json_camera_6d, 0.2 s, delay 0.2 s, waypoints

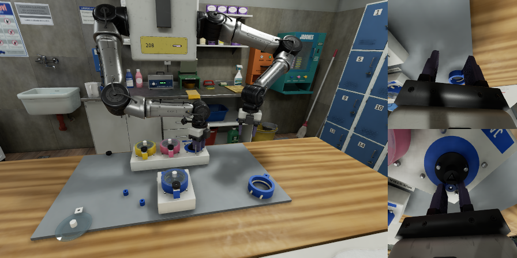R 23 79 825, -2 91 42, 56 -34 75, 24. L 243 13 827, -2 91 42, 97 12 -21, 50. Base. Camera 504, 2 -91 -42
{"right": {"position": [0.023, 0.079, 0.825], "rotation": [-0.827, -0.252, 0.503, 0.562, -0.341, 0.754], "gripper": 0.024}, "left": {"position": [0.243, 0.013, 0.827], "rotation": [0.246, -0.404, 0.881, 0.969, 0.124, -0.214], "gripper": 0.050}, "base": [0.000, 0.000, 0.000]}

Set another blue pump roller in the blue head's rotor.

{"right": {"position": [0.015, 0.035, 0.791], "rotation": [-0.827, -0.250, 0.504, 0.563, -0.341, 0.753], "gripper": 0.031}, "left": {"position": [0.243, 0.013, 0.826], "rotation": [0.246, -0.404, 0.881, 0.969, 0.124, -0.214], "gripper": 0.050}, "base": [0.000, 0.000, 0.000]}
